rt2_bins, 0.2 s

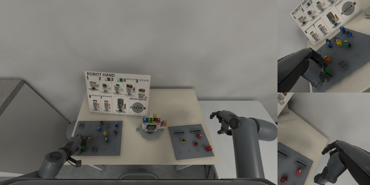R 390 -420 173, -1 1 -100, 100 -1 -1, 46, tips 17 4 124, 27 89 125, 6 44 74, -13 40 66. L 299 325 52, -1 0 -100, -100 0 1, 22, tips 17 -27 124, 25 -65 125, 6 -66 125, -13 -40 66. Base. Head 0 53. Camera 124 0 801, 61 0 -79, 0 -100 0

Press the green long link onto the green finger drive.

0 128 128 128 128 128 128 132 128 128 128 128 128 128 128 128 128 128 128 128 128 128 128 128 128 128 243 129 120 126 127 133 127 128 133 126 128 128 126 128 128 128 128 128
